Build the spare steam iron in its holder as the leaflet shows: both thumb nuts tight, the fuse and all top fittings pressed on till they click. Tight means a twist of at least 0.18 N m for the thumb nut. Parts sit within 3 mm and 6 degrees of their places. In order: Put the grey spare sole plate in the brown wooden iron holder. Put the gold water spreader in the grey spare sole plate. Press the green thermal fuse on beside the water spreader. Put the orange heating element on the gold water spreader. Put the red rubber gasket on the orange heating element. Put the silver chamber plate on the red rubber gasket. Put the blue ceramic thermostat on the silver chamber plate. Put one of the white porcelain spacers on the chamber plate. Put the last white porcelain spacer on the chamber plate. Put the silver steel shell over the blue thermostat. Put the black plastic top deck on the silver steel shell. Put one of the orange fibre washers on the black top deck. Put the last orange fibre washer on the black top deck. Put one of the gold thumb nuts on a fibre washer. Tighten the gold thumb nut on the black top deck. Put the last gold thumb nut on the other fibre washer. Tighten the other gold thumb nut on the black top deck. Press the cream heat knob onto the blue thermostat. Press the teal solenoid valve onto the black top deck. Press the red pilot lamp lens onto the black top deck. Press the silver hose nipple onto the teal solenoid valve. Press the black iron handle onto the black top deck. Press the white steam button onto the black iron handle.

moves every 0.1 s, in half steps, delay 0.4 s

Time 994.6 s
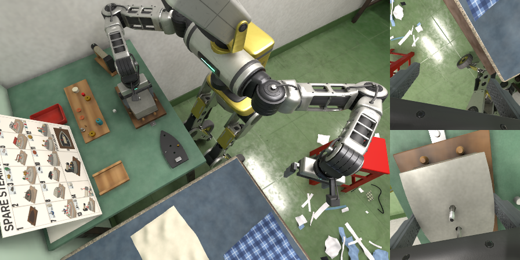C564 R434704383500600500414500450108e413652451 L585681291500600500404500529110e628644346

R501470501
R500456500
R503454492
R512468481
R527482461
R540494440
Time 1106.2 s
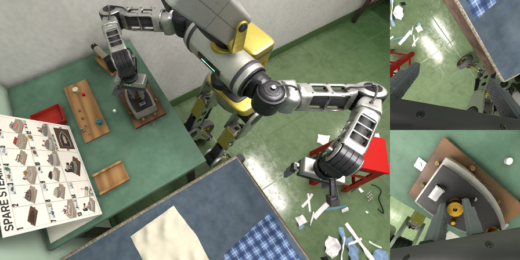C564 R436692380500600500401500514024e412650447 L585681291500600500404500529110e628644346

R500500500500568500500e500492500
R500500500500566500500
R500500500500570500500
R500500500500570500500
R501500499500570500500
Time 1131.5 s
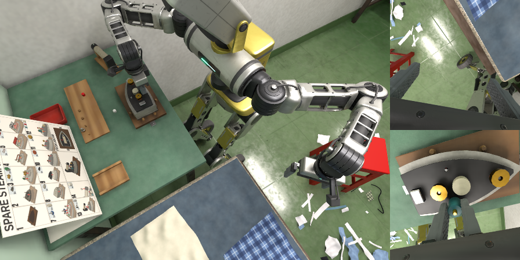C564 R440691387499600500451500587020e413648453 L586681291500600500404500529110e628644346

hold
hold
hold
hold
hold
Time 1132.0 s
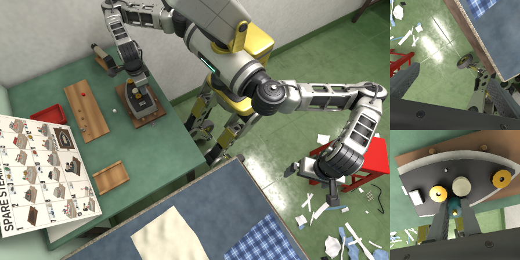C564 R440692387500600500451500587020e413648453 L585681291500600500404500529110e628644346

R499498499
hold
R500496500
hold
hold
R500496500500500500514
R500496500500500500510
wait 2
R500496500
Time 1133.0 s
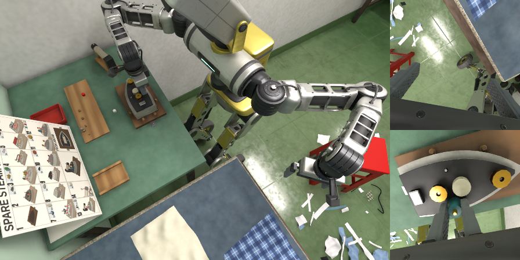C564 R440692387500600500451500587022e413648453 L585681291500600500404500529110e628644346

R500486500
R497468500
R493448501
R477444502
R453454506
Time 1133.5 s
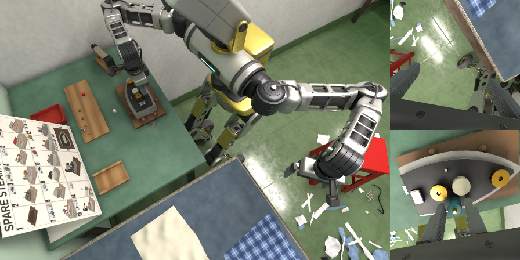C564 R440690387500600500451500587030e413648453 L585681291500600500404500529110e628644346

R425476510
R399500512
R385520515
R381532516
R381538516
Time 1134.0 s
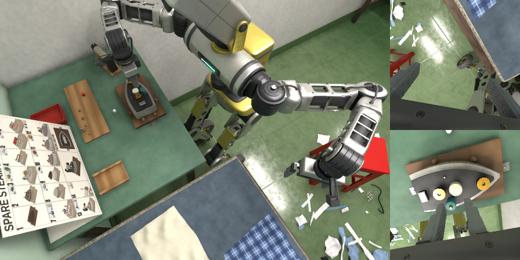C564 R434679388500600500451500587030e413643454 L585681291500600500404500529110e628644346

R382542515
R382542515
R381542513
R386540513
R396536512e490504466
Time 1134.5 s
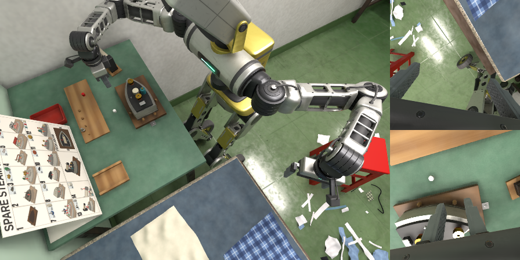C564 R401685392500600500451500587030e415646461 L585681291500600500404500529110e628644346

R418530509e490496466
R442520505e492500471
R465512503
hold
R496502498
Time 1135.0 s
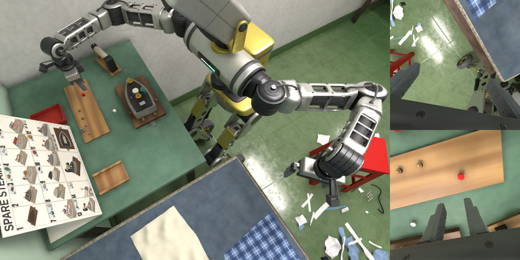C564 R373694396501600500451500587030e413649454 L585681291500600500404500529110e628644346

hold
hold
hold
R500514500500502500495
R500532500
R500550500
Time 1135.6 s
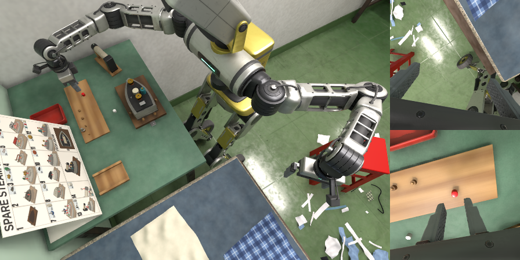C564 R364697396500600500451500587030e412649450 L585681291500600500404500529110e628644346

R500556500
R500546500
R500532500
R501516499
hold
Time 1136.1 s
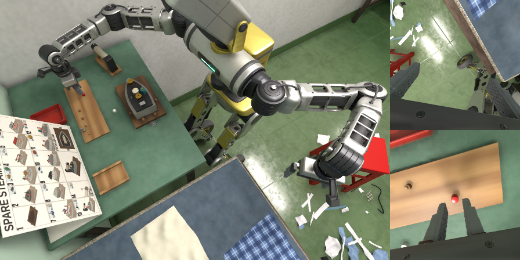C564 R364704396500600500452500588025e412652450 L585681291500600500404500529110e628644346

R500500500
hold
R500500500500500500475
hold
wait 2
R500498500
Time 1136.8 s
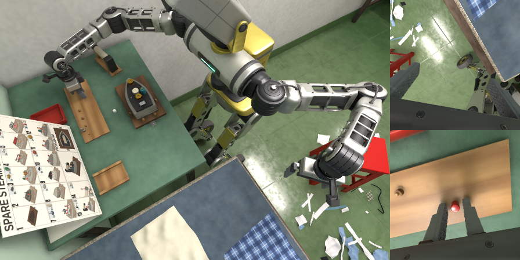C564 R364711396500600500452500588025e413654450 L585681291500600500404500529110e628644346

R500490500
R503478500
R520468495500498500500
R544462489
R573458481500498500500
R593456476500496497500
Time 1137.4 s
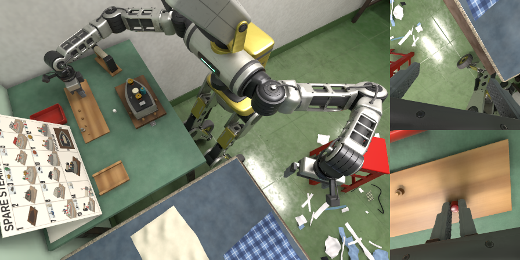C564 R364710396500600500452500588012e413654450 L585681291500600500404500529110e628644346

R604456474500496497500
R608458472501496499500
R611460472501496499500
R611460472500494497500
R611462472e495484489
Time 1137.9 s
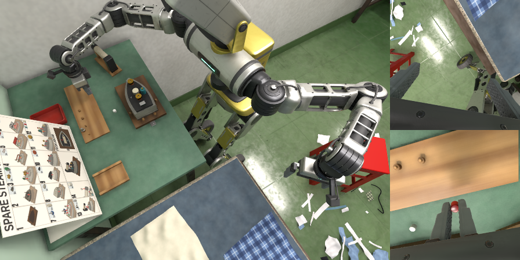C564 R379700392499600500450500587012e414651456 L585681291500600500404500529110e628644346

R610470471500496497500
R597480475501496499500
R579492479500496500500
R551508488
R527518494
